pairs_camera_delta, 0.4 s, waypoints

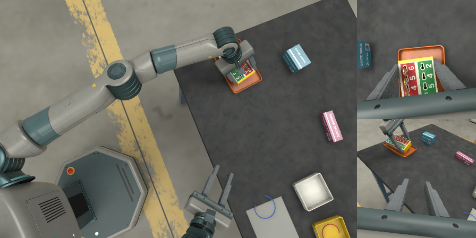R 144 176 839, 41 -63 66, 86 50 -5, 40. L 258 -177 1023, 44 24 87, -79 57 25, 80. Camera 1038, 0 -11 -99

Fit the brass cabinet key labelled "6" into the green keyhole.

R: position x=+0 y=+0 z=+0 | L: position x=+0 y=+1 z=+6 rotation rx=+0.3 ry=-0.1 rz=+0.0 grip=-10
